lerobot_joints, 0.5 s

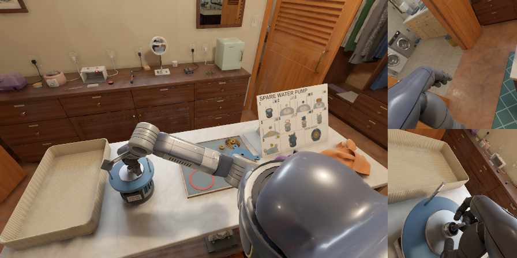R joints 44 52 -70 99 33 -80 33, 532 -153 138, 0 0 -100, 99 10 0, 22, tips 17 21 106, 17 73 108, 7 44 73, -10 40 64, -22 41 57. L joints 95 86 -59 113 76 -90 33, 379 442 316, 0 0 -100, -94 -35 -1, 96, tips 15 12 123, 21 -106 124, 4 -106 125, -13 -107 122, -28 -104 102. Torso joints 644. Base. Head -43 40. Camera 79 -40 661, 57 -53 -63, -68 -73 0
{"right_j1.pos": 44.2, "right_j2.pos": 51.7, "right_j3.pos": -69.8, "right_j4.pos": 99.2, "right_j5.pos": 32.7, "right_j6.pos": -80.2, "right_j7.pos": 32.9, "right_grip.pos": 23, "right_thumb_x.pos": 16.9, "right_thumb_y.pos": 21.2, "right_thumb_z.pos": 106.4, "right_index_x.pos": 16.8, "right_index_y.pos": 72.7, "right_index_z.pos": 108.2, "right_middle_x.pos": 6.5, "right_middle_y.pos": 43.7, "right_middle_z.pos": 73.0, "right_ring_x.pos": -9.8, "right_ring_y.pos": 39.9, "right_ring_z.pos": 64.3, "right_little_x.pos": -21.7, "right_little_y.pos": 40.6, "right_little_z.pos": 56.9, "left_j1.pos": 94.7, "left_j2.pos": 86.4, "left_j3.pos": -59.2, "left_j4.pos": 112.7, "left_j5.pos": 75.9, "left_j6.pos": -90.0, "left_j7.pos": 33.2, "left_grip.pos": 100, "left_thumb_x.pos": 15.0, "left_thumb_y.pos": 12.0, "left_thumb_z.pos": 123.1, "left_index_x.pos": 21.1, "left_index_y.pos": -105.7, "left_index_z.pos": 124.2, "left_middle_x.pos": 4.0, "left_middle_y.pos": -106.2, "left_middle_z.pos": 125.3, "left_ring_x.pos": -12.5, "left_ring_y.pos": -106.9, "left_ring_z.pos": 121.5, "left_little_x.pos": -28.1, "left_little_y.pos": -104.4, "left_little_z.pos": 102.2, "t1.pos": 643.6, "forward.pos": 0.0, "left.pos": 0.0, "turn_left.pos": 0.0, "pan.pos": -42.7, "tilt.pos": 40.1}

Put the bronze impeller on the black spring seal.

{"right_j1.pos": 40.5, "right_j2.pos": 58.4, "right_j3.pos": -62.7, "right_j4.pos": 100.6, "right_j5.pos": 38.3, "right_j6.pos": -88.1, "right_j7.pos": 33.6, "right_grip.pos": 23, "right_thumb_x.pos": 16.9, "right_thumb_y.pos": 21.4, "right_thumb_z.pos": 106.2, "right_index_x.pos": 16.8, "right_index_y.pos": 72.7, "right_index_z.pos": 108.1, "right_middle_x.pos": 6.5, "right_middle_y.pos": 43.6, "right_middle_z.pos": 74.0, "right_ring_x.pos": -9.8, "right_ring_y.pos": 40.2, "right_ring_z.pos": 66.0, "right_little_x.pos": -21.8, "right_little_y.pos": 39.6, "right_little_z.pos": 58.6, "left_j1.pos": 94.7, "left_j2.pos": 86.4, "left_j3.pos": -59.2, "left_j4.pos": 112.7, "left_j5.pos": 75.9, "left_j6.pos": -90.0, "left_j7.pos": 33.2, "left_grip.pos": 100, "left_thumb_x.pos": 15.0, "left_thumb_y.pos": 12.0, "left_thumb_z.pos": 123.1, "left_index_x.pos": 21.1, "left_index_y.pos": -105.7, "left_index_z.pos": 124.2, "left_middle_x.pos": 4.0, "left_middle_y.pos": -106.2, "left_middle_z.pos": 125.3, "left_ring_x.pos": -12.5, "left_ring_y.pos": -106.9, "left_ring_z.pos": 121.5, "left_little_x.pos": -28.1, "left_little_y.pos": -104.4, "left_little_z.pos": 102.2, "t1.pos": 643.6, "forward.pos": -0.2, "left.pos": 0.0, "turn_left.pos": 0.0, "pan.pos": -42.7, "tilt.pos": 40.1}
